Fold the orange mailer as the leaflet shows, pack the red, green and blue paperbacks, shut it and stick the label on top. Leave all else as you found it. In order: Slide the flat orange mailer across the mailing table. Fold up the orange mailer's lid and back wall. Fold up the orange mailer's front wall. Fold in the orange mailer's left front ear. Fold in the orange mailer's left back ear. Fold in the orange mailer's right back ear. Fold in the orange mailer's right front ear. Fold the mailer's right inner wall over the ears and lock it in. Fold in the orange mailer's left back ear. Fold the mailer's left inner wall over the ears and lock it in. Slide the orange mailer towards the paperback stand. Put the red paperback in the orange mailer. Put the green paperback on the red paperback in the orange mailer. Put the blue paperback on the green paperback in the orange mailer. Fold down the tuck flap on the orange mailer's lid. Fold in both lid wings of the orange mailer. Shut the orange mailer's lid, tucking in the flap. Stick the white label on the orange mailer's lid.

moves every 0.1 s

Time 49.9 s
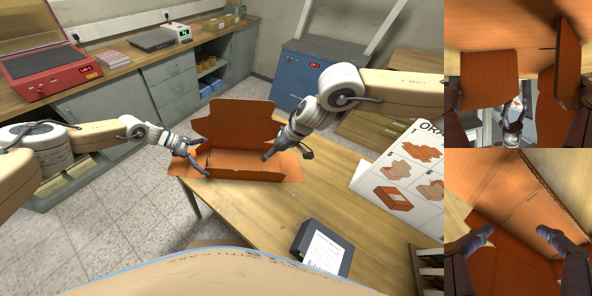C551 R546616335485597519421500438056t500460646i500532647e602535299 L487629342585553493508500600126t500581641i500422642e406561300 E500552

Rt500512498i500481495 Lt500481507i500536508
Rt500504500i500499500 Lt500489505i500524508
Rt500508499i500489498 Lt500495502i500514505
R500498499t500499501i500509502 Lt500499500i500507503
Re499501501 Lt500498501i500509504e501504501
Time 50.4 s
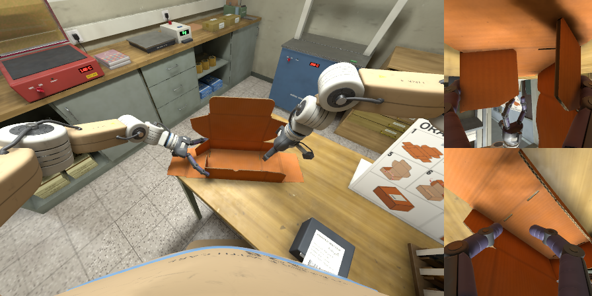C551 R546616335485597519421500438035t500471645i500523645e602535298 L487630342585553493508500600126t500584640i500420642e407561299 E500552

Re499503500 L500501497500500500500t500493504i500515506e497506501
R500498499e499505500 L500499497t500484507i500527508e494508501
Ri500501500e499507500 Lt500472510i500546509e494509501
Re499508500 Lt500467510i500553507e494510501
Re499508500 Lt500461510i500560506e495511501
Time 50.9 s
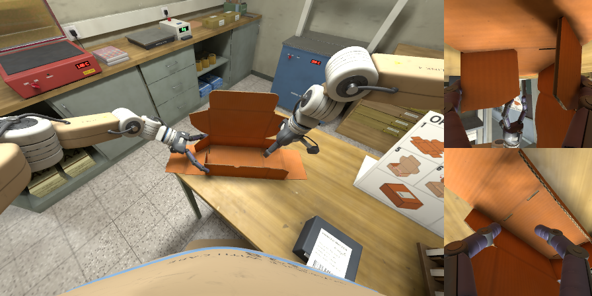C551 R546608335485597520421500438046t500468646i500531647e603530298 L487621342585553493508500600126t500581641i500423643e402557300 E500552

Re499508500 Lt500467510i500552508e496511501
Re498508500 L500505499t500475509i500540509e497511501
R500500499e498508500 Lt500483507i500528509e498511502
Re499507500 Lt500486506i500518507e499510501
Re499505500 Lt500489505i500515506e501508501
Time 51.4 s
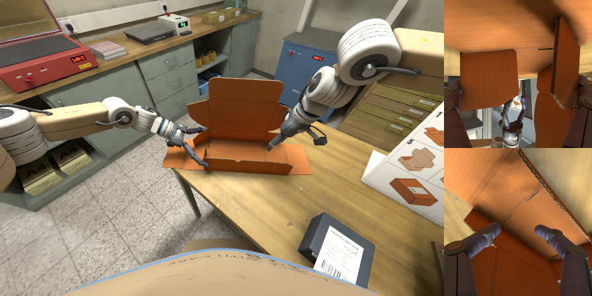C551 R546598334485597519421500438046t500468646i500531647e603525297 L487612342585553494508500600126t500581642i500420643e399552299 E500552

L501505497t500491505i500513506
Re498502501 Lt500492504i500511505e502504501
Lt500492504i500510505
L501502496t500492504i500509505
Li500509504
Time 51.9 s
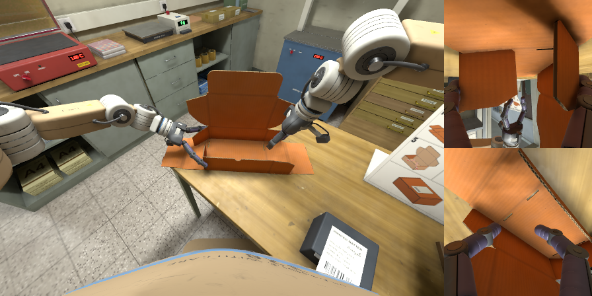C551 R546596334485597519421500438046t500468646i500531647e602523296 L487611341585553494508500600126t500584641i500417642e398551299 E500552

Lt500493504
R495503500 Li500509504
R478513504e477497510
R464523507e462496515 Li500508504
R458526509500500500500e457505516
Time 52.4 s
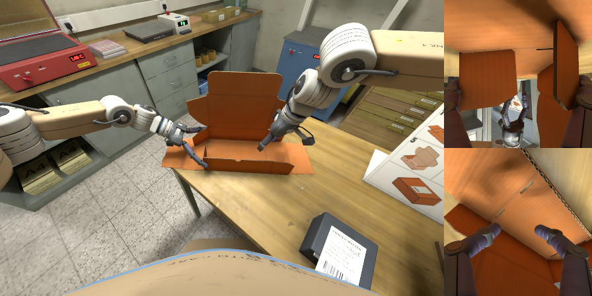C551 R537602336485597519422500438046t500468646i500531647e594523300 L487611341585553494508500600126t500584641i500417642e398551299 E500552

R458527509e457513514 Lt500493503
R459526509e458517511 Li500508504
R463525507e462523509
R479520503
R493516500
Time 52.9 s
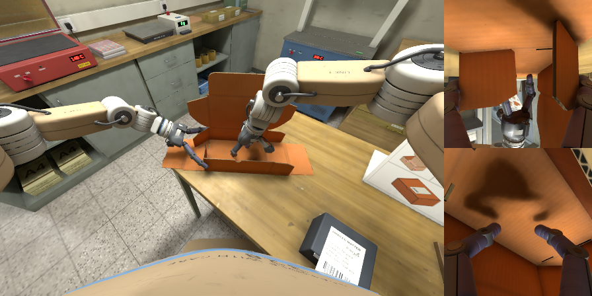C551 R518617341485597518422500438046t500468646i500531647e575532305 L488612341585553494508500600126t500583641i500416642e399551299 E500552

R500515498
R501512499 Lt500496502i500505502
R502509499 L501500498500502500500t500498501i500501501
Ri500500501 L501500499501504500500t500500499i500498499
L501499500502505500500t500502499i500496498
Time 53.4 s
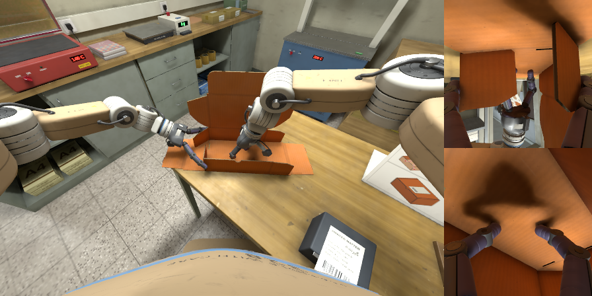C551 R518620341485597520422500438046t500469646i500531645e574535306 L487613342584553492510499599126t500586640i500415641e401551300 E500552

L501499500502505500500t500499500i500499499
Ri500500502 L499499501503506501500t500501499i500498498
L497500502504508501500
L496501503506509501500
L495501504507508502500t500497502i500508504
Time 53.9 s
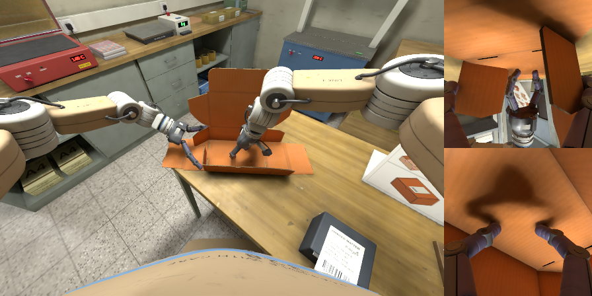C551 R518620341485597519422500438046t500469646i500531646e574535306 L486614343582554484523493597126t500588638i500412639e406549303 E500552

Ri500500502 L496500503507505502500t500493504i500514507
Rt500499501 L499500502505502501500t500493504
Ri500500503 L500499502505501500500i500509504
Rt500499502 L500499502505501500500t500495502i500506502
L499500502505501500500t500495503i500498499
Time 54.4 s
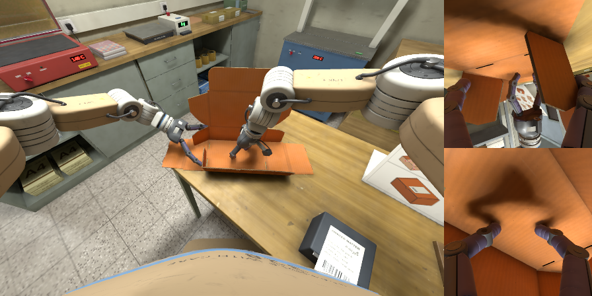C551 R518620341484597519422500438046t500469646i500531646e575535306 L484614345581557486528484595126t500581642i500426646e407548303 E500552

Ri500500502 L499502502506500499500t500500501i500498500
L500508501509500498500t500497503i500496499
L500511500509501498500t500496503
L500507499506501499500
Rt500499500 Lt500496502
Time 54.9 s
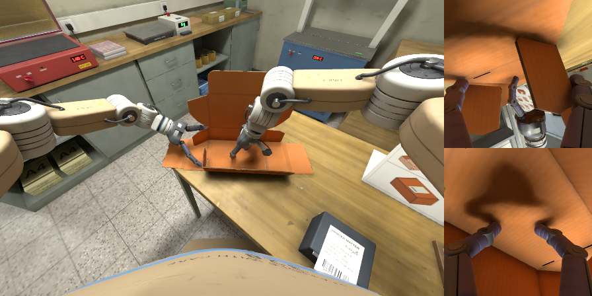C551 R518620342485597519422500438045t500469647i500531647e574535307 L484616346583556491528473592126t500578645i500423645e405550303 E500552

hold
Lt500497501
R502505499t500499500i500501501
R501492499 Li500500501
R508481499501499501500
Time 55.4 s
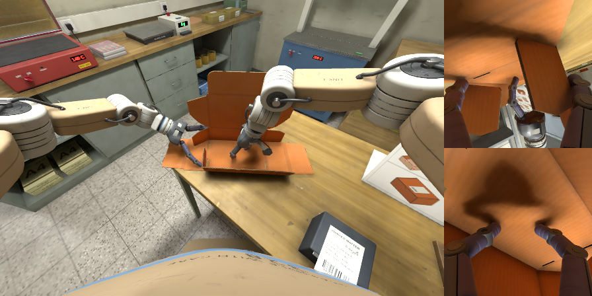C551 R518619341485597518422499438047t500468646i500531647e574534306 L484616346582556490528474592126t500576645i500423645e405550302 E500552

R526481498503496507500 Lt500499500
R544490497503492511500t500501500i500499499 Lt500500499
R552494498504490514500
R553495498504490514500 Lt500501500
R551496498504491514500 Lt500501500
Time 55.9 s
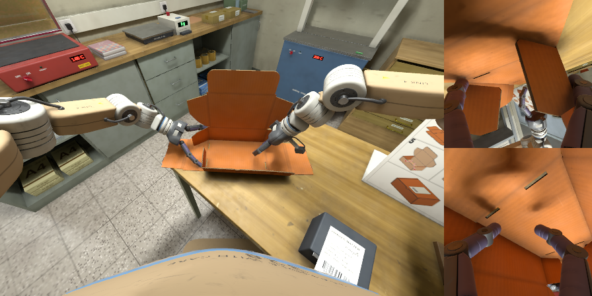C551 R539613341463591521432490427045t500469646i500530647e607535295 L484616346582556490529474592126t500576645i500423645e404549302 E500552

R549496500504490513500 Li500501500
R549496504506490512500e537505466
R548497509508491511500
R542497518511492509500
R533498527513493507500
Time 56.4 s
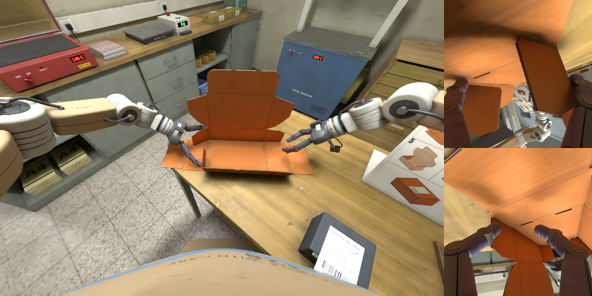C551 R564611345441577524448487415045t500469646i500531647e626539278 L484616346582556490529474592126t500577644i500423645e404549302 E500552

R523499537514494508500
R513499543514496510500
R507499547513497512500
R503498542510498511500
R500498524506500506500
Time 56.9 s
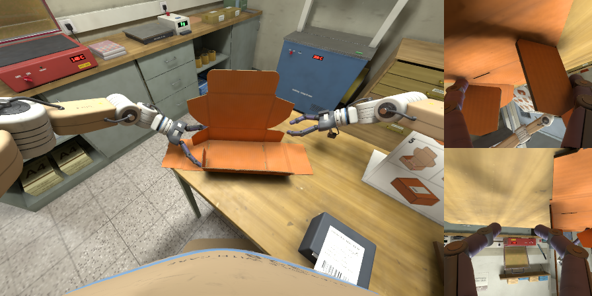C551 R572611368426558534457499410045t500469646i500531647e617548287 L484616346582556490529474592126t500577644i500423645e404549302 E500552

hold
Li500502501
R498499498500500500500
Lt500499500
Lt500498501i500502501
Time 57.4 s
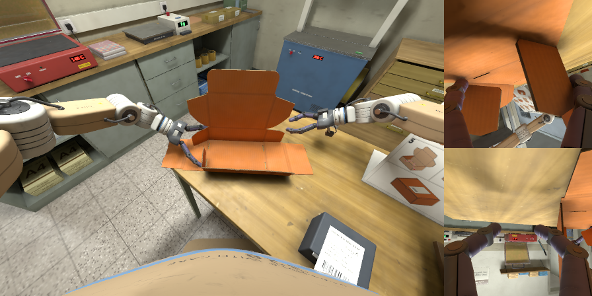C551 R572611370425556536457500410045t500469646i500531647e616549288 L484616346582556490529474592126t500577644i500423645e404549302 E500552

hold
Lt500498501
R498498499 Lt500497501
R497498499
hold
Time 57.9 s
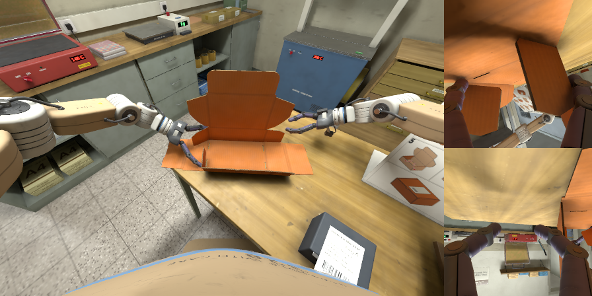C551 R572611370425556536457500410045t500469646i500531647e616549288 L484616346582556490529474592126t500575645i500423645e404549302 E500552

R499498498 Lt500498501
R499498498 Lt500498501
Lt500497501
R487499500
R470501500 Lt500497501
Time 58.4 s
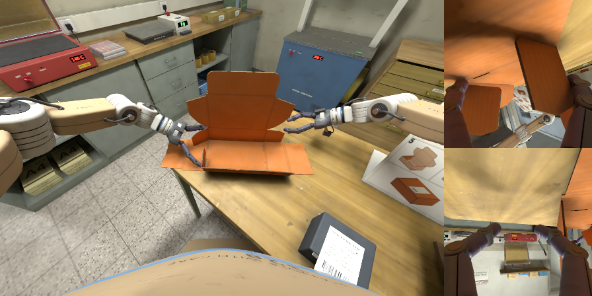C551 R568611370425556536457500410045t500469646i500531647e615549288 L484616346582556490529474592126t500574645i500423645e404549302 E500552

R467504490500496500500
R476506474500491500500 Li500503502
R481507466500489500500 Lt500497502
R478508465500488500500i500501500
R471506473500489500500
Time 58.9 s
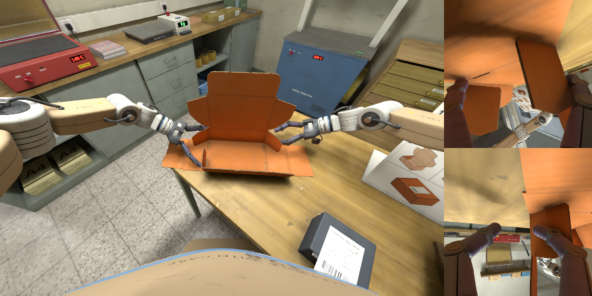C551 R555615356420556523472500404043t500469646i500528646e617550286 L484616346582556490529474592126t500573647i500422645e404549302 E500552

R463503482500492500500i500503500
R459500493500495500500i500505501 Li500504501
R456499501500497500500t500503500i500502502 Lt500498500
R469498505t500506500i500497501 Lt500499500
R487498504501501501500i500500501
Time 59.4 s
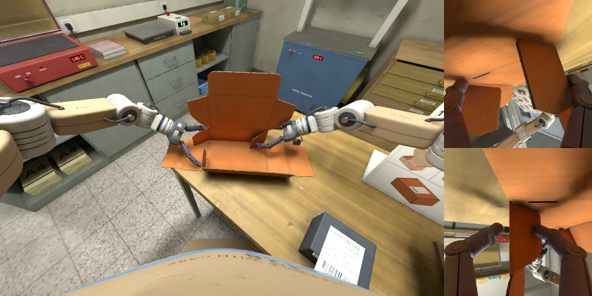C551 R537616355419556517479500402038t500473646i500527647e611552291 L484616345582556490529474592126t500573646i500423645e405549302 E500552

R498498502501502501500t500506500i500501500 Li500504502
R500498500500502500500t500506500i500503500
R499498500500502500500t500506500 Li500505502
R499498500500503500500t500506500
R499499500t500506500 Li500505502
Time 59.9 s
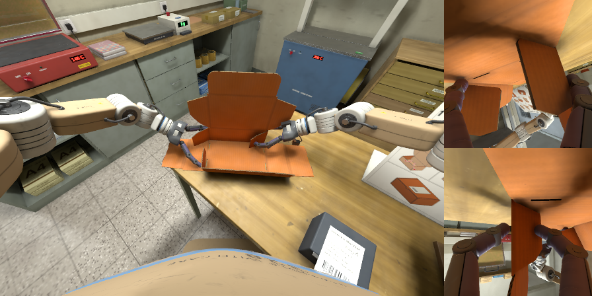C551 R537616356419556520475500403032t500481646i500530647e611553290 L484616345582556490529474592126t500573646i500423645e404549302 E500552

R499499500500502501500t500506500
R499498501501502501500t500506500e500499500
R500498501501502500500t500506500
R499498500500502500500t500506500 Li500505503
R499499500500502500500t500506500 Lt500499500
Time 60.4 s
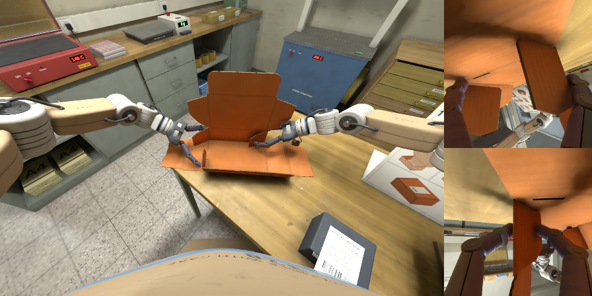C551 R537616356420555523472500404024t500491646i500531647e612553290 L484616346582556490529474592126t500573646i500423645e404549302 E500552

R499498500500502500500t500506500
R499498500500502501500t500504498i500492498 Li500506502
Rt500503497i500490498
R499498499500501500500t500505497i500487497 Lt500499501
Rt500506497 Lt500498501
